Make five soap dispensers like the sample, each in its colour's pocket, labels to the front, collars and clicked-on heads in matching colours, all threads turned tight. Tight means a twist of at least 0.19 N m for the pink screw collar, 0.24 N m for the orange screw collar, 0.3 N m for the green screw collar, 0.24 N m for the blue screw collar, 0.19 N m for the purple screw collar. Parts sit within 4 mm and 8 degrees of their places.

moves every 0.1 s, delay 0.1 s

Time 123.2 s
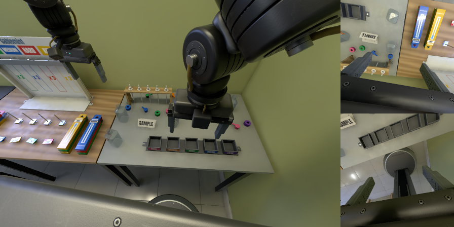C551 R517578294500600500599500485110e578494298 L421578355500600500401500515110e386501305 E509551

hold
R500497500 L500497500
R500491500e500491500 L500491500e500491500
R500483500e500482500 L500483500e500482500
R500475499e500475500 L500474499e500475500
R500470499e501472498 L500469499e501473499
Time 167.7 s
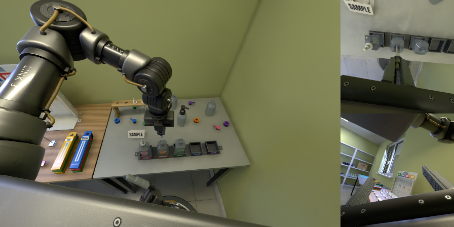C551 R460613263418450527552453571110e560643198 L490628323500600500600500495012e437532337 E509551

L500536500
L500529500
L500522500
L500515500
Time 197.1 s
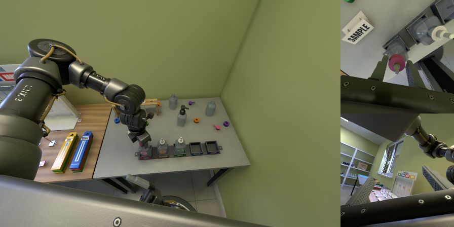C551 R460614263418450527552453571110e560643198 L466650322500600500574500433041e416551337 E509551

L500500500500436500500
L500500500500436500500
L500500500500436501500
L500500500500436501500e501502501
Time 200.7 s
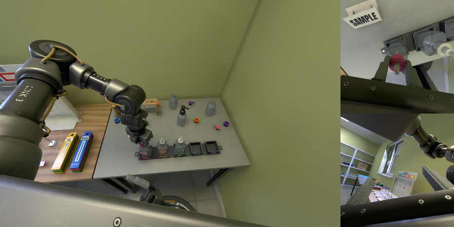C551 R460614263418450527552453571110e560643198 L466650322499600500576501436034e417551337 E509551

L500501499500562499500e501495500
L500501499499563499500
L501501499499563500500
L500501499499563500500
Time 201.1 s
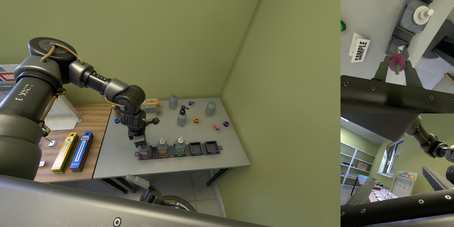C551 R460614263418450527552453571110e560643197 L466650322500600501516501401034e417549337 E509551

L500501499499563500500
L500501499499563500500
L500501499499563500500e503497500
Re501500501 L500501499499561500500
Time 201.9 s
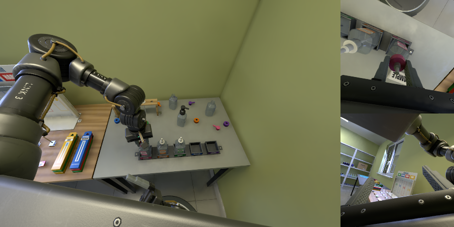C551 R460614263418450527552453571110e560643198 L466651322500600500402500482034e418548337 E509551

hold
hold
L500500500500499500510
L500500500500499500507
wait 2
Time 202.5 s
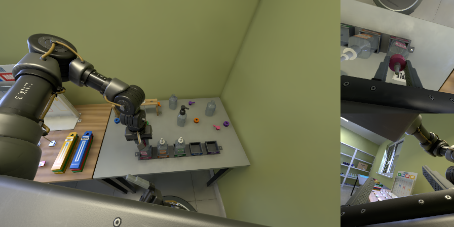C551 R460614263418450527552453571110e560643198 L466651322500600500400500491034e418547337 E509551

hold
hold
hold
hold
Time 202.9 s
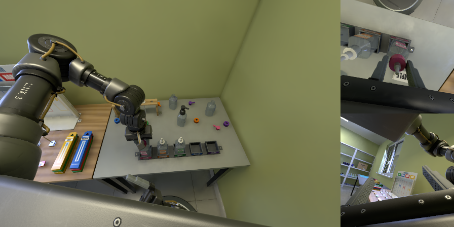C551 R460614263418450527552453571110e560643198 L466651322500600500400500491041e418547337 E509551

L500500499500499500500
L501500499500485500500
L501500500500467500500
L500500500500449500500e501501500
L499500500500440500500
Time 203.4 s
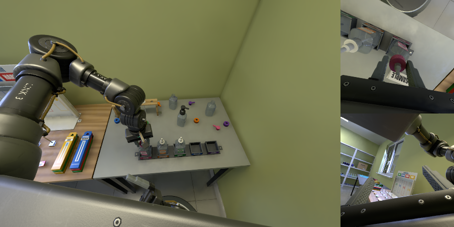C551 R460614263418450527552453571110e560643198 L467651321501600500406500466041e418548337 E509551

L499500500500435500500
L500500500500435500500
L500500500500434500500
L501500500500435500500e501503500
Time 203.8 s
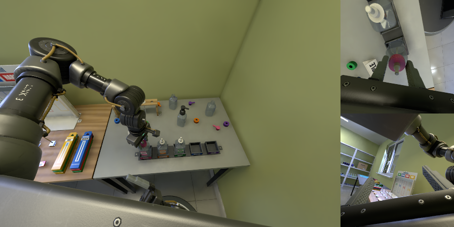C551 R460614263418450527552453571110e560643198 L466651321500600500462500408041e417550337 E509551

L500500500500434500500
L500500500500435500500
L500500500500434500500e500503500
L500500500500435500500
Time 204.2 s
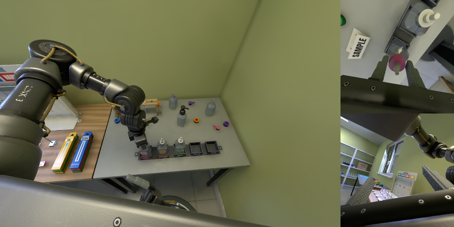C551 R460614263418450527552453571110e560643198 L466651321500600500544500410041e416551337 E509551

L500500500500434500500
L500500500500436500500e500503500
L500500500500443500500
L500500500500455500487
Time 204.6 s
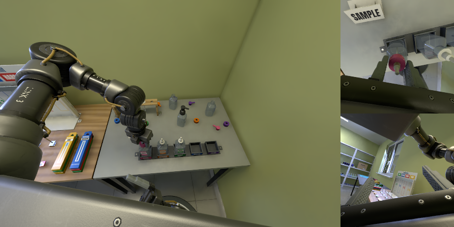C551 R460614263418450527552453571110e560643198 L466651322500600500596500473041e416552337 E509551

L500499500500473500500
hold
hold
L501500500500501500500
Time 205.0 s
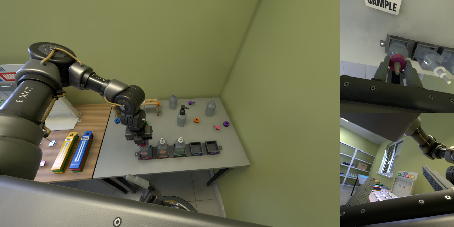C551 R460614263418450527552453571110e560643198 L466650322500600500600500505034e415552337 E509551

L501500499500515500500
L500500499500534500500
L500500499500553500500e503496501
L500500500500561500500
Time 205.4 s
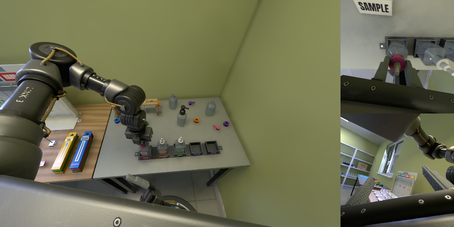C551 R460614263418450527552453571110e560643198 L466651321500600500598500478034e416552337 E509551

L500500500500565500500
L500500500500566500500
L500500500500567500500e502495500
Re500502500 L500500500500567500500
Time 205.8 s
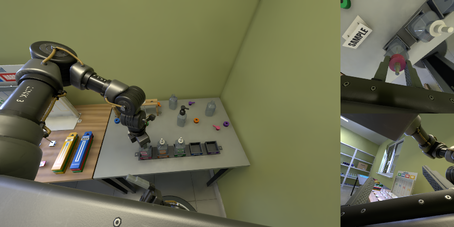C551 R460614263418450527552453571110e560643198 L466651321500600500549500413034e416552337 E509551

L501500500500559500500
L501500500500549500500
L501501500500536500500
L500500500500526499500
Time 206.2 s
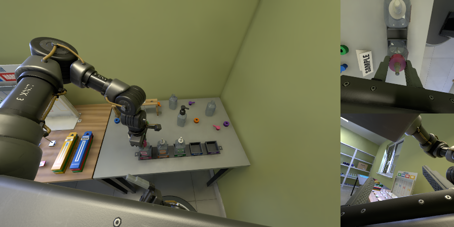C551 R460614263418450527552453571110e560643198 L466651322500600500479500402034e418549337 E509551

L500500500500519499500
L500500500500516499500
L501500500500516500500
L501500500500516500500
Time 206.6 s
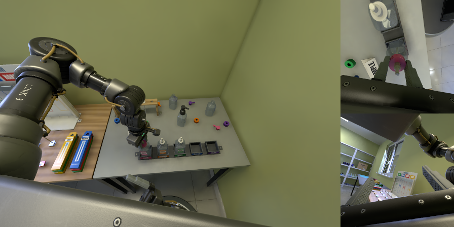C551 R460614263418450527552453571110e560643198 L466651322500600500455500411034e417549337 E509551

L501500500500516500500
L501500500500515499500
L501500500500516499500
L501500500500516499500
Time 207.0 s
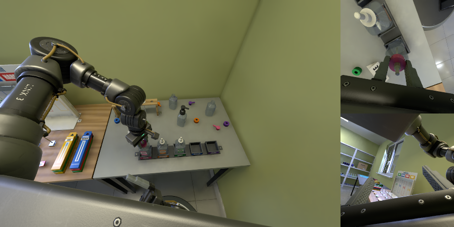C551 R460614263418450527552453571110e560643198 L466651322500600500437500422034e417549337 E509551

L501500499500516500500
L501500499500516500500e502497500
Re499500500 L501500499500516499500
L500500499500516499500
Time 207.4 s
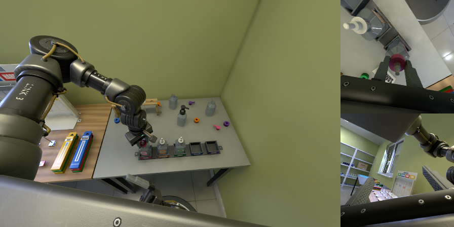C551 R460613263418450527552453571110e560643198 L466650321499600500423500436034e418548337 E509551

R500500500e500500500 L500500500500498500500
hold
hold
hold
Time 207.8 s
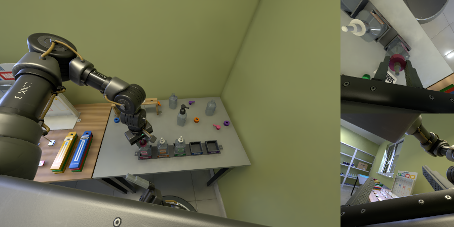C551 R459613263418450527552453571110e560643198 L466649322500600500422500437034e418547337 E509551

hold
L500500500500500500514
hold
hold
hold
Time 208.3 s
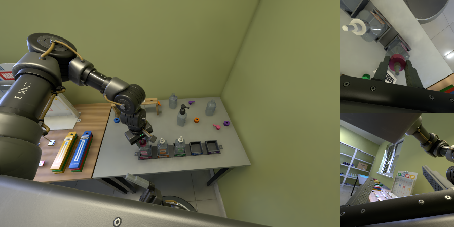C551 R459613263418450527552453571110e560643198 L466649322500600500422500437042e418547337 E509551

hold
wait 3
L500490500
L500479500
L500463502500498500500
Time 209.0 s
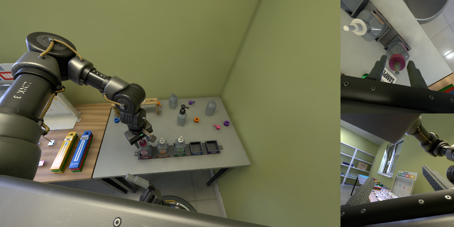C551 R459613263418450527552453571110e560643197 L466648322500600500422500437048e418546337 E509551

L500455503500495500506
L499460510500489500500
L498475517500481500500
L496495528500471500500
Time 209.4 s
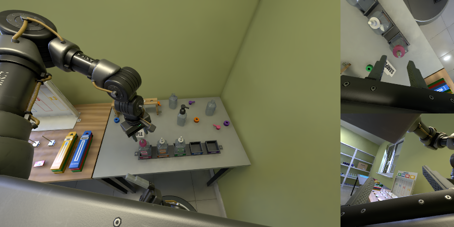C551 R459613263418450527552453571110e560643198 L466633324500600500428500430054e415535335 E509551

L495510536500463500500e492508500
L494525543500456500500e495518502
L493535546500452500500
L493542549500449500500
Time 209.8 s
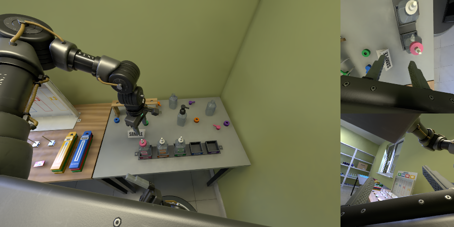C551 R460613263418450527552453571110e560643198 L464637337500600500470500405054e412536335 E509551

L493543550501448500500
L493545549501448500500
L493544548501449500500
L494544548501450500500
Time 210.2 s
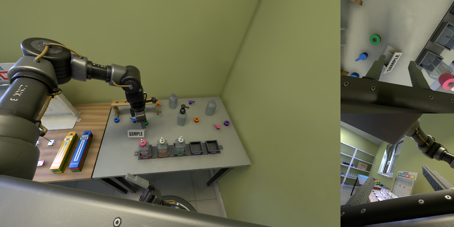C551 R459612263418450527552453571110e560643197 L462653356500600499536499407054e413549336 E509551

L494540545501454500500
L495533535501463500500
L497522524501474500500
L500511512501487500500
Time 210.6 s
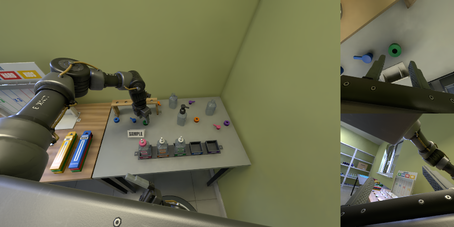C551 R459612263418450527552453571110e560643197 L459667371500600499580499440054e420564337 E509551

L500504505
hold
hold
hold
L500512500
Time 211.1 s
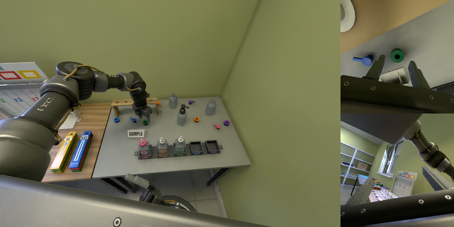C551 R459612263418450527552453571110e560643198 L459669373500600500584500446054e422567337 E509551

L501522500
L500527499
L501521501500500500476
L500513500
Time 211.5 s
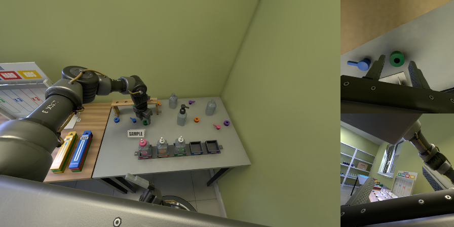C551 R459612263418450527552453571110e560643198 L459675373500600500584500445054e424571337 E509551

hold
hold
hold
hold
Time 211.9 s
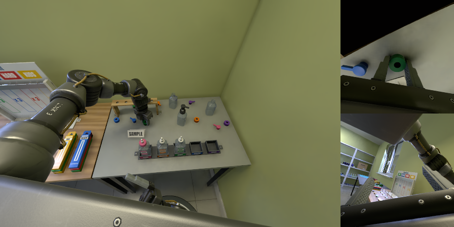C551 R459612263418450527552453571110e560643198 L459678373500600500584500445035e425573336 E509551

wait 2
L500490500
L500478500
L500459500500499500500
L501448498500497500500e487462504
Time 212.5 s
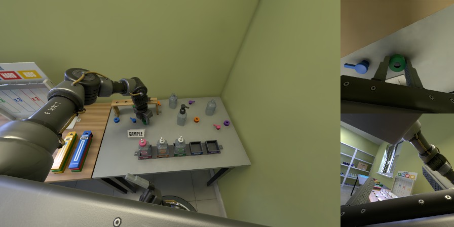C551 R459612263418450527552453571110e560643197 L459675373500600500584500445035e424571336 E509551

L505443495500493500500
L509445492500488501500
L513452488499482501500
L517458486499477500500e499474501
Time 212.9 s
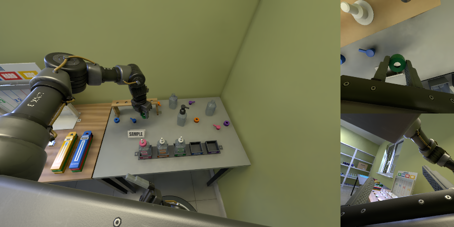C551 R459613263418450527552453571110e560643198 L461656372500600500588500453035e419558338 E509551

L521466481499471500500e504475501
L525471478500465500500e510474501
L531476473500457500500e515475501
L536480468500450500500e520482502
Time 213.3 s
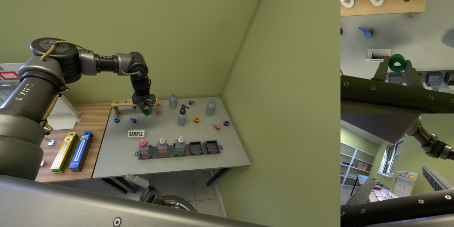C551 R460613263418450527552453571110e560643198 L468642365500600500599500486035e420548338 E509551

L541486464499444500500e523494503
L543490462499440500500e528502503
L543497461499438500500e531508503
L544497462500438500500e535502502
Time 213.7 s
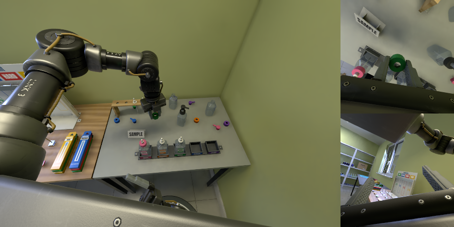C551 R459613263418450527552453571110e560643198 L482636353500600500585500552035e428545339 E509551

L544498462500439500500e541493500
L544499461500439500500e544491498
L543499461500439500500e546485495
L542499463500440500500e546487493
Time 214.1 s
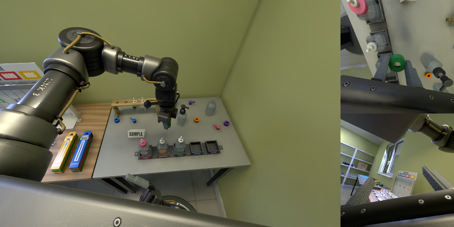C551 R459613263418450527552453571110e560643198 L499635338500600500522500597035e443543339 E509551

L534500470499451500500e538493493
L525499478499464499500
R500500500 L512500489500480499500
L505500496
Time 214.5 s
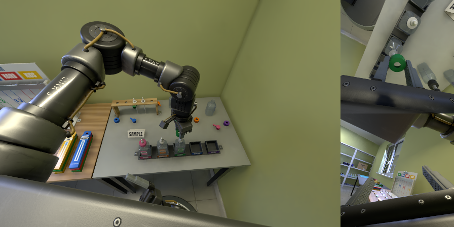C551 R459613263418449527553453571110e559643198 L512635327500600500459500591035e457541336 E509551

L501500499500498500500
L500500500
hold
L500503500
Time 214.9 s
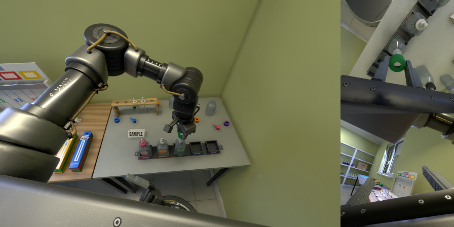C551 R460613263418450527552453571110e560643198 L514635325500600500452500588035e459541336 E509551

L500509500
L500516499
L500522499
L500523500
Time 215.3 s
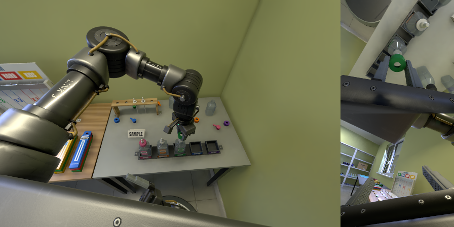C551 R460613263418450527552453571110e560643198 L514638325500600500452500588035e460544336 E509551

L500521500
L500516500
L500511500
L500507500
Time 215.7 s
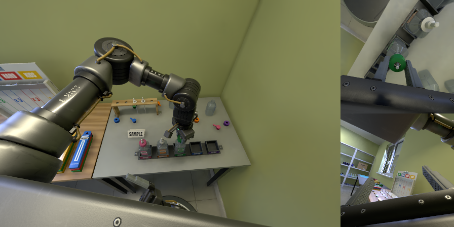C551 R460613263418450527552453571110e560643197 L514646325500600500452500588035e460550336 E509551

hold
hold
hold
L500501500
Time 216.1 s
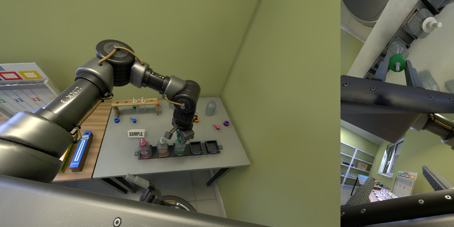C551 R460613263418450527552453571110e560643198 L514647326500600501452499588035e461551337 E509551

L500499500
hold
L499499501
L499500500
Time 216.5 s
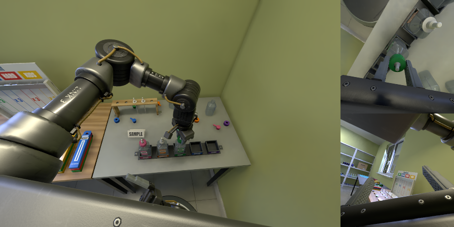C551 R460613263418450527552453571110e560643198 L514646325500600500452500588035e460551336 E509551

L499501500
L500503500
L500504500
hold
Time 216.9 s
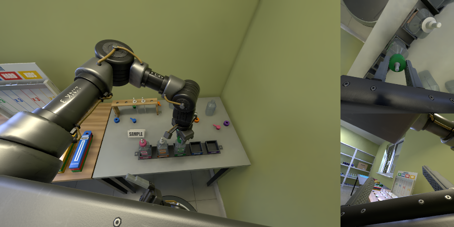C551 R460613263418450527552453571110e560643198 L514646325500600500452500588035e460551337 E509551

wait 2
L500501500
L500499500
L500498501
hold
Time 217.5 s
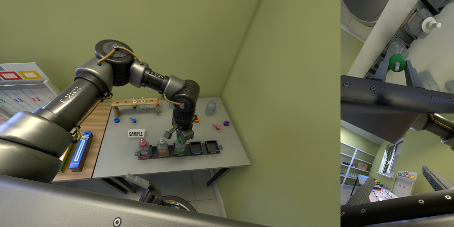C551 R460613263418450527552453571110e560643198 L514646325500600500452500588035e460551336 E509551

L500500501
L500502500
L500504500
L500504500e502500499
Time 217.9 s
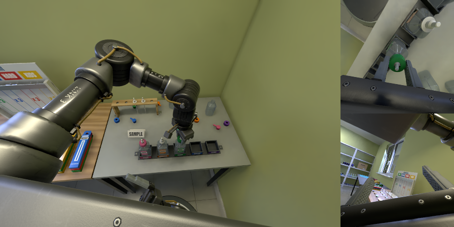C551 R460613263418450527552453571110e560643198 L514646326500600500452500588035e460551337 E509551

hold
hold
hold
L499501500
L499499500
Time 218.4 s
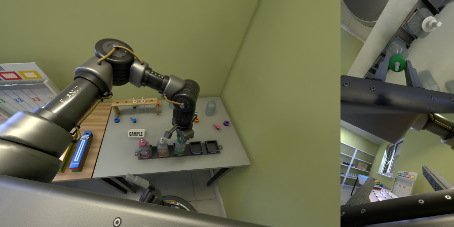C551 R460613263418450527552453571110e560643198 L514646326501600500452500588035e460550337 E509551

L500498500
L501499500
L501500499
L500502499
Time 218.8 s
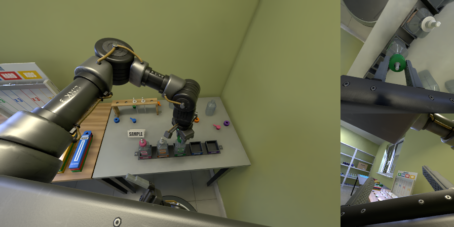C551 R460613263418450527552453571110e560643198 L514646326500600500452500588035e460550336 E509551

L500503500
L500504500
L500503500
hold
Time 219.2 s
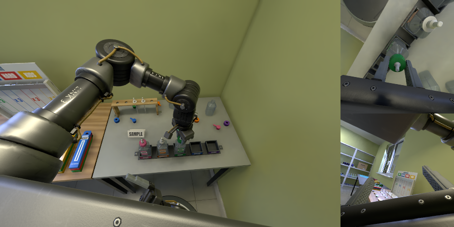C551 R460613263418450527552453571110e560643197 L514647325500600500452500588035e461550336 E509551

hold
L500501500500519500500
L500501500500538500500
L500501500500555500500e506487498
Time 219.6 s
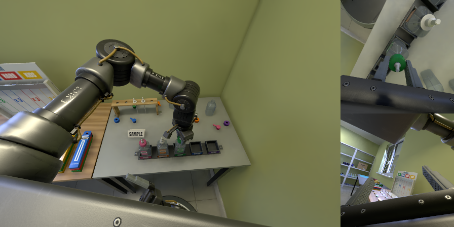C551 R460613263418450527552453571110e560643198 L514647325500600500464500593035e461551336 E509551

L500501500500561500500
L501501500500565500500
L501501500500564500500e507487497
L500501500500565500500
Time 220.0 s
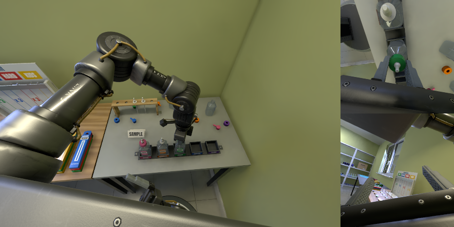C551 R460613263418450527552453571110e560643198 L514648325500600500540500592035e463546336 E509551

L500501500500565500500e510485495
L500501500500565500500
L501501500500565500500
L501501500500565500500
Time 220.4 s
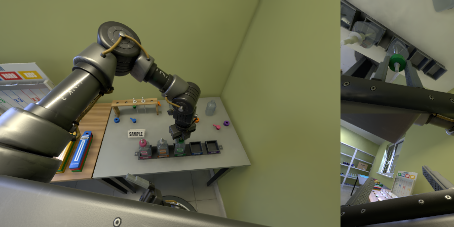C551 R460613263418450527552453571110e560643198 L514648325500600500595500531035e466540334 E509551

L500501500500565500500e505493497
L500501500500565500500
L500501500500565500500e498501501
L501501500500565500500
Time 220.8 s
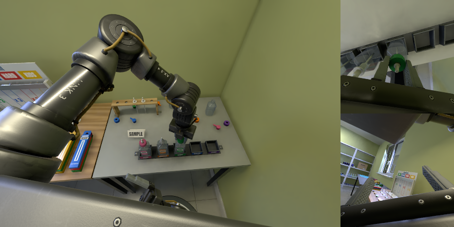C551 R460612263418450527552453571110e560643198 L514647325500600500586500450035e468537333 E509551

L501501500500564500500e497505502
L501501500500565500500
L501501500500566500500e497504502
L501501500499566500500
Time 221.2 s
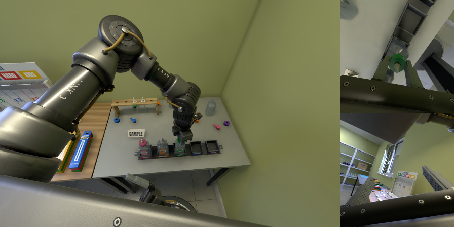C551 R460612263418450527552453571110e560643198 L514647325500600500521500402035e468537333 E509551

L501501500499565500500e499503501
R500500500 L500501500500565499500
L500501500500565499500e498503501
L501501500500565500500
